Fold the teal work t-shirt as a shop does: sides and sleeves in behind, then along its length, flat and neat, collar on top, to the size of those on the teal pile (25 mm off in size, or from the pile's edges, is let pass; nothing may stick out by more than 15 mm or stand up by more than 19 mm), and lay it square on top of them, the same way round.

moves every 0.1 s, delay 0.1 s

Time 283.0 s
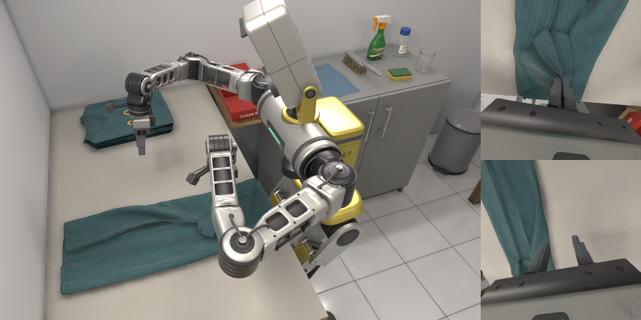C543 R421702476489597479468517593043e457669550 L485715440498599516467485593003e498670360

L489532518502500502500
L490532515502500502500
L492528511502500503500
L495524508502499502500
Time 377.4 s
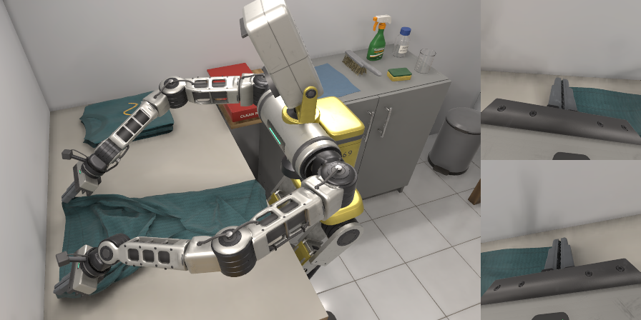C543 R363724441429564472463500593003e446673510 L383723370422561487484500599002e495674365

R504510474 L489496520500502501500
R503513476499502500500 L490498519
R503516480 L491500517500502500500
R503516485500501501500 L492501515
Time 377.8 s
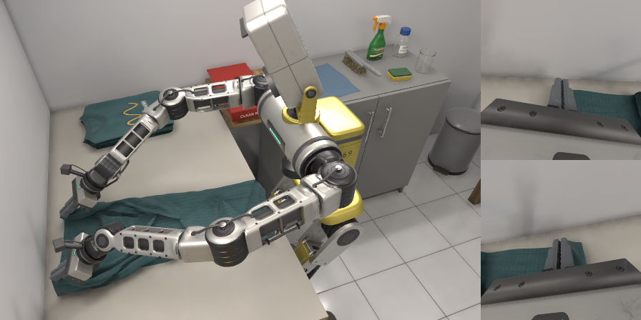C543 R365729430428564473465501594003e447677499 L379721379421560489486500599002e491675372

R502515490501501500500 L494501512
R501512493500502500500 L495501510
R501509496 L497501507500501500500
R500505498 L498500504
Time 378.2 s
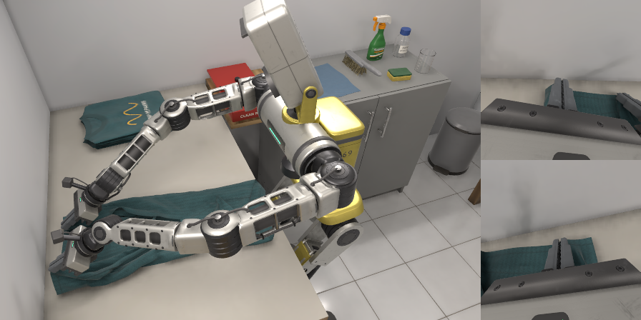C543 R366735426427564475467500594003e449681494 L376722384421560490487500599002e489676377

R500502500 L499500502
hold
hold
hold
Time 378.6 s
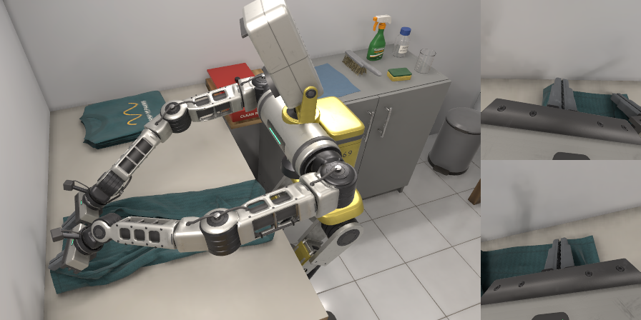C543 R366736426427564475467500594003e449681493 L376722385421560490487500599002e489676377

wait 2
R497503496
R495506493500500501500
R495507491499500502500
R495505493499500503500
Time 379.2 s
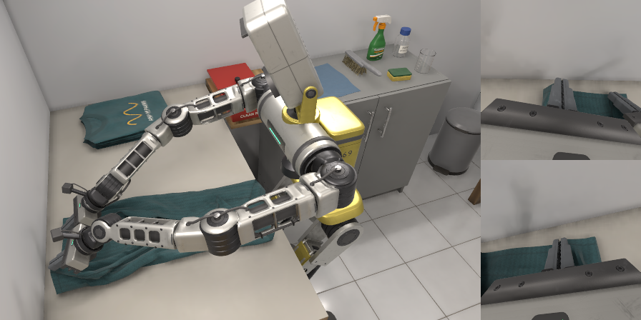C543 R364738423426563474467500594003e451683488 L376722384421560490487500599002e489676377

R497504495
R498503497500500500519
R499501499500500500500 L501500498
R500500500500500500514 L503500495
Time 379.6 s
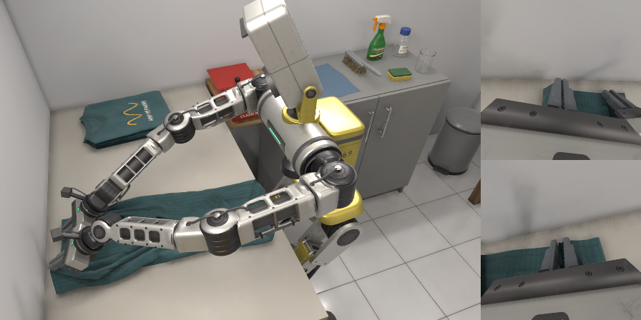C543 R363740422426562474467500594022e453685485 L376722384421560490487500599002e489676377

R501496501 L505500491500501500500
R501491501 L507501488500502500500
R501489501 L509501485
R502489499500500500503 L510502482500502500500
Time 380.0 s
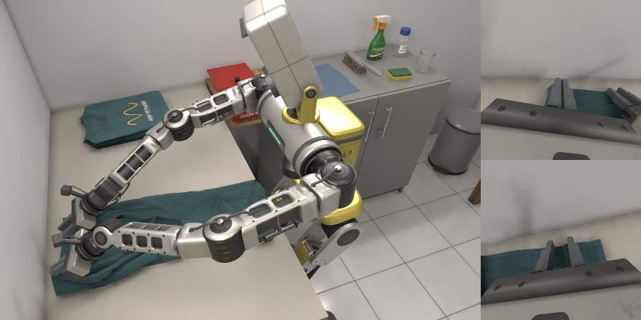C543 R363737422426562474467500594026e451683487 L379722379421560491489500599002e492675371

R504484500 L511503481
R508477500500499500509e492481515 L511505482500502499500
R515472499500498499500 L511505482500502499500
R522471499501498499513 L512506483500502499500
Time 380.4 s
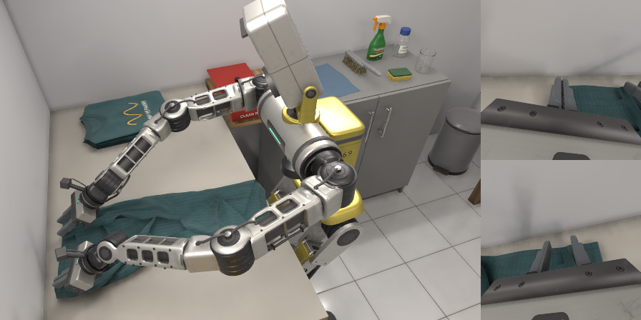C543 R367727422426562473466500594038e448675493 L384724371421561493492500600002e497676363

R527474498501497498500 L511507485
R531478497500497498517 L509506488500502500500
R534484497501497498500 L506504492
R536488497501496497514 L504503495
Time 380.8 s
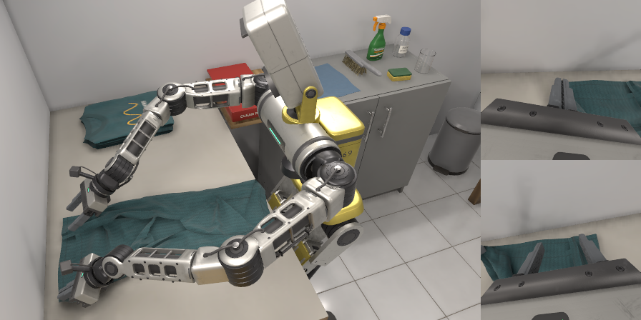C543 R381717421429564471462500592068e447668502 L388726365421561495494500600002e501677358

R533492497501497497500 L502502498500500499500
R528497497501498498506e500491505
R520499497501498499500
R512501499
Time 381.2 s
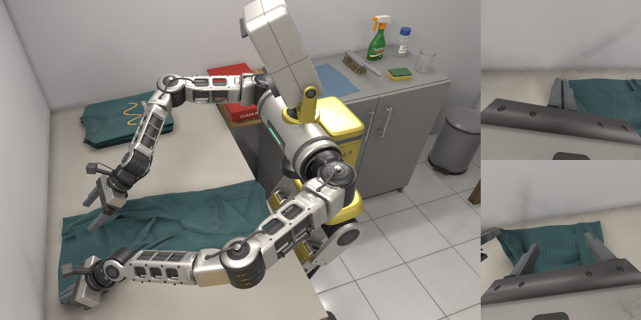C543 R393715419432566469458500591088e446664505 L388727365422562495494500600002e501677358

R506501500500499499500
hold
hold
hold
R496503496500502500500
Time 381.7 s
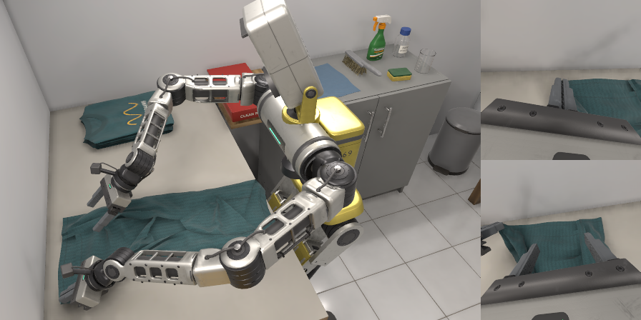C543 R395715419433567468457500590088e446664506 L388727365422562495494500600002e501677358

R492507491500503501500
R486514485499505502500
R481521481499507502503
R480527479499507502500
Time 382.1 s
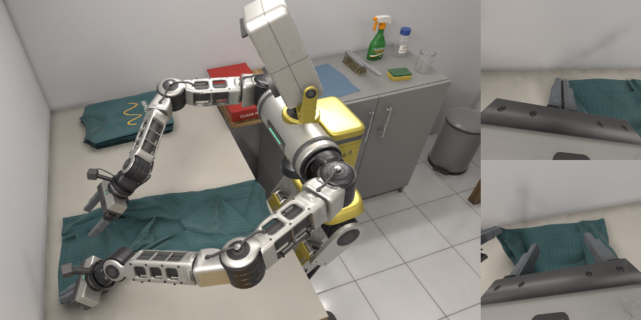C543 R390720415430565472463500593089e448669496 L388727365422562495494500600002e501677358

R481531481499506502500
R485534486499505502500
R490533490500503502500
R494526494500502501500
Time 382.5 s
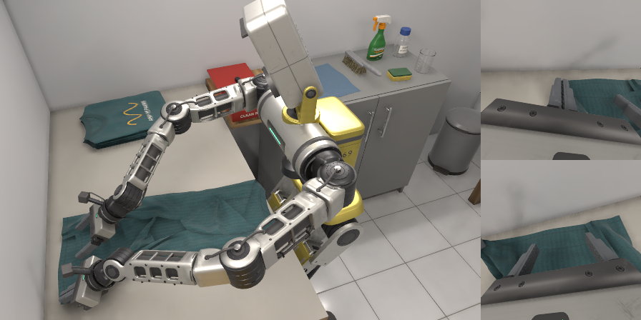C543 R382733407426563478471500596091e453680481 L388727365422562495494500600002e501677358

R497518498
R499511499
R500506500
R500504500
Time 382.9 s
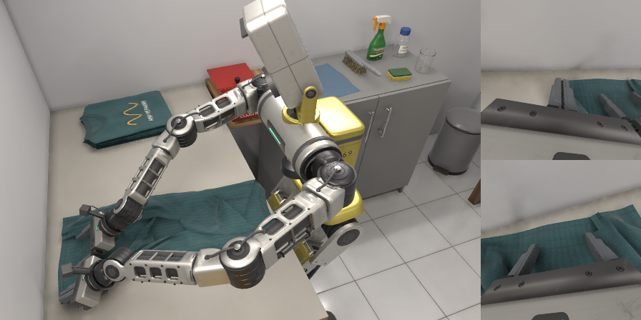C543 R381740406425563478472500596091e455684478 L388727365422562495494500600002e501677358

hold
R499501499500500500497
R497500499500500500509
R495500499
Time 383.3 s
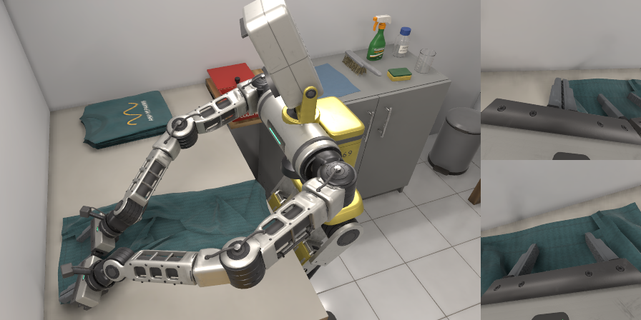C543 R381741406425563478472500596088e456685477 L388727365422562495494500600002e501677358

R493500499
R492500498
R492500498
R495500498
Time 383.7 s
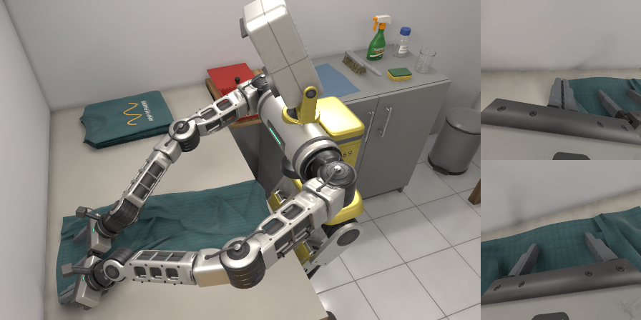C543 R378741405425563478472500596090e459686473 L388727365422562495494500600002e501677358

hold
R500500500
hold
hold
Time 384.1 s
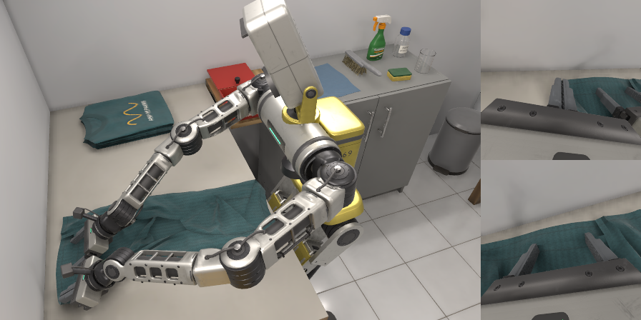C543 R377741405425563478472500596090e459686472 L388727365422562495494500600002e501677358

R498500500500500501500
R497500499499500502500
R495500499499500502500
R494500498500500502500
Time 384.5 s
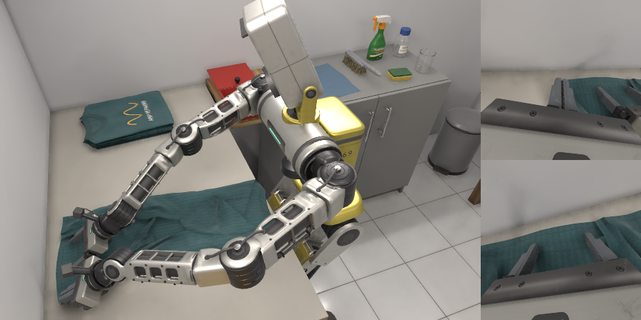C543 R376741405424561478472500596090e460687471 L388727365422562495494500600002e501677358

R493500498500500502500
R494500498499500502500
R496500500499500502500
hold
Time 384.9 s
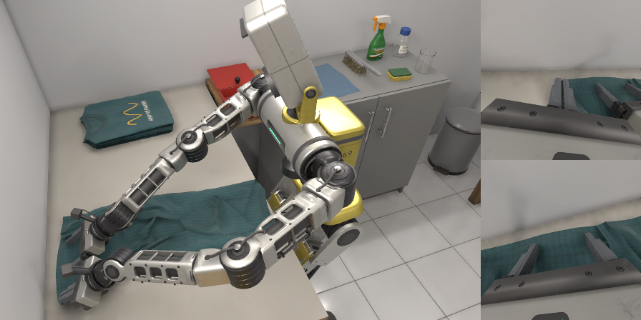C543 R373741404423559477472500596090e465689466 L388727365422562495494500600002e501677358

hold
hold
R500496499500498499497
R502494502501496498490
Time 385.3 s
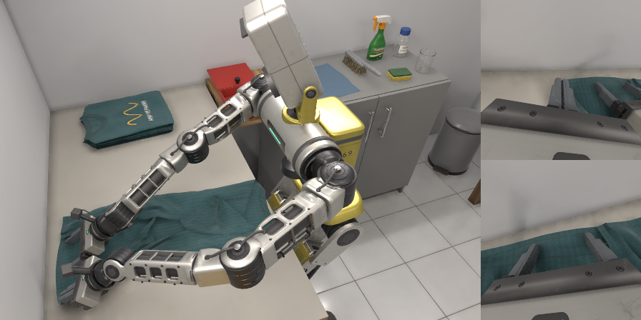C543 R373741404422559477472500596090e463688467 L388727365422562495494500600002e501677358

R506495508501494497494
R509498512501492496500e473484538
R509501511501493496500
R507505507501495497500
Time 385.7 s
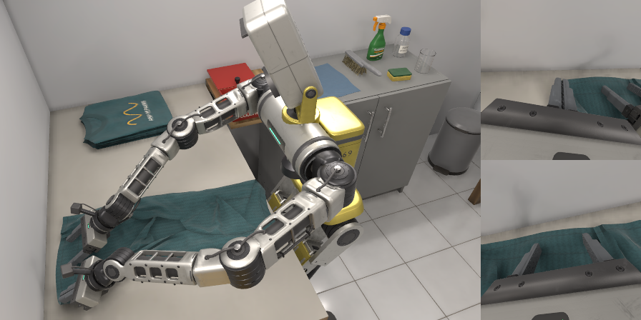C543 R376739408428562471463500593081e453682482 L388727365422562495494500600002e501677358

R504506503501497499500
R501505501501499500497
R499503500500500500497
R497501499
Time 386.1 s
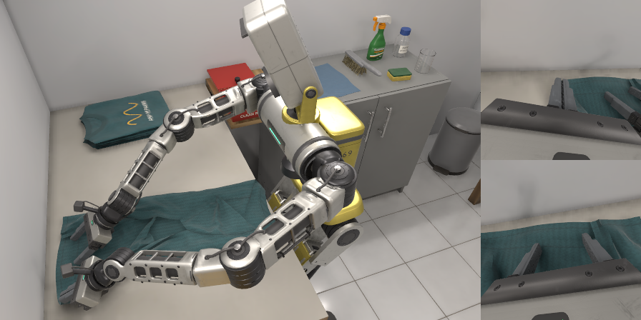C543 R377741409430564469459500591078e453683483 L388727365422562495494500600002e501677358

R495500499
R494500499
R494500498500500501500
R494500498
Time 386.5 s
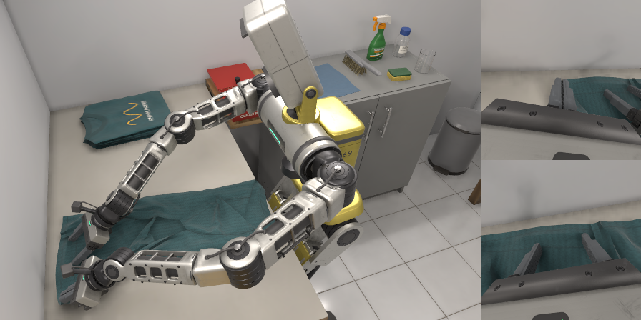C543 R375741409430564469459500591078e454684481 L388727365422562495494500600002e501677358

R494500499499500501500
R494500499
hold
R499500499500500501500
